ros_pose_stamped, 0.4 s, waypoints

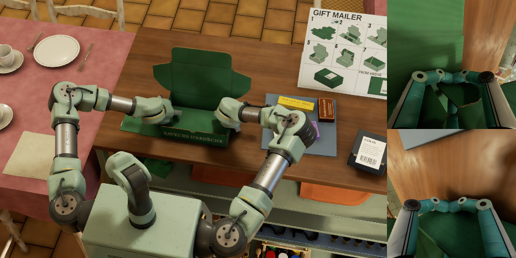R 640 -135 17, 57 3 -82, -72 51 -48, 7, tips 0 -12 130, 6 -2 129, -15 5 130. L 625 105 15, 64 -2 -76, 66 51 55, 0, tips 0 8 132, 5 -1 132, -10 -4 132. Base. Camera -602 -294 1555, 60 15 -79, 21 -98 -3
right_pose: {position: {x: 0.6397, y: -0.1352, z: 0.0167}, orientation: {x: -0.477, y: 0.827, z: -0.136, w: 0.265}}
right_gripper: {position: 0.0072}
right_thumb: {thumb_x: 0.0000, thumb_y: -0.0125, thumb_z: 0.1297}
right_index: {index_x: 0.0061, index_y: -0.0017, index_z: 0.1294}
right_middle: {middle_x: -0.0150, middle_y: 0.0054, middle_z: 0.1300}
left_pose: {position: {x: 0.6249, y: 0.1051, z: 0.0150}, orientation: {x: 0.467, y: 0.815, z: 0.162, w: 0.302}}
left_gripper: {position: 0.0000}
left_thumb: {thumb_x: 0.0000, thumb_y: 0.0076, thumb_z: 0.1321}
left_index: {index_x: 0.0050, index_y: -0.0008, index_z: 0.1319}
left_middle: {middle_x: -0.0105, middle_y: -0.0039, middle_z: 0.1325}
base: {forward: 0.0000, left: 0.0000, turn_left: 0.000}

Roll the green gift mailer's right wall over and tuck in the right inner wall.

right_pose: {position: {x: 0.6421, y: -0.1365, z: -0.0053}, orientation: {x: -0.486, y: 0.814, z: -0.142, w: 0.284}}
right_gripper: {position: 0.0130}
right_thumb: {thumb_x: 0.0000, thumb_y: -0.0166, thumb_z: 0.1295}
right_index: {index_x: 0.0092, index_y: 0.0001, index_z: 0.1292}
right_middle: {middle_x: -0.0179, middle_y: 0.0075, middle_z: 0.1300}
left_pose: {position: {x: 0.6250, y: 0.1064, z: 0.0023}, orientation: {x: 0.463, y: 0.811, z: 0.170, w: 0.316}}
left_gripper: {position: 0.0084}
left_thumb: {thumb_x: 0.0000, thumb_y: -0.0072, thumb_z: 0.1201}
left_index: {index_x: -0.0143, index_y: 0.0084, index_z: 0.1127}
left_middle: {middle_x: 0.0108, middle_y: 0.0074, middle_z: 0.1133}
